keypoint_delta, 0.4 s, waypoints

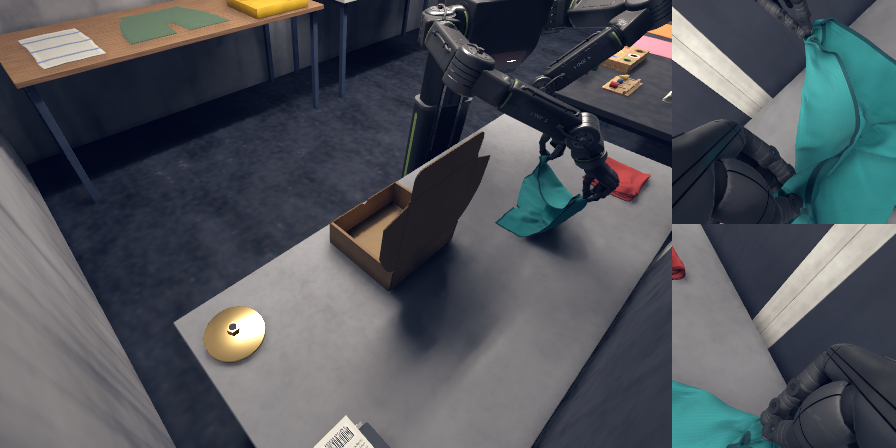R 663 629 723, 0 100 0, 94 -1 -33, 0, tips 13 32 105, 20 37 104, 7 41 107, -9 36 47, -18 35 43. L 642 654 931, 0 100 0, -68 0 74, 0, tips 14 -35 102, 19 -45 105, 5 -44 104, -9 -36 47, -19 -35 43. Base. Camera 796, 1 71 70, 100 -1 0

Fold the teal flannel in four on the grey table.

R454458555496500503504500500t501517494i497495498m497490495r500500500l500500500 L534442523506501503495501496t500490497i499506498m500505498r500500500l500500500 B500500500
